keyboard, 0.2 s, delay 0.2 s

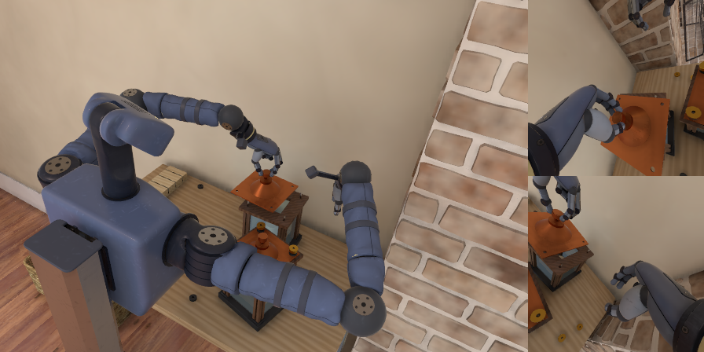R 262 790 922, 1 100 6, 19 -6 98, 38, tips 15 21 124, 24 73 126, 6 74 126, -10 40 66, -21 39 59. L 66 822 1097, 5 100 0, -99 5 -16, 18, tips 15 -31 124, 23 -63 125, 6 -64 125, -10 -43 56, -20 -38 54. Base. Camera 1994, 4 61 79, 100 -7 0

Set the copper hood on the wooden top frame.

L> d6 f9 w1 q1 x15
